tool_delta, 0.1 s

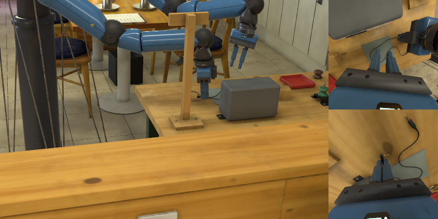R 177 761 1749, 10 99 8, 9 -9 99, 6. L 288 648 1780, -20 97 -13, -96 -17 21, 20. Camera 1648, 2 43 90, 100 -4 0

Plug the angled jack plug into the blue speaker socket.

R495506496481491527494 L493504505506505489500
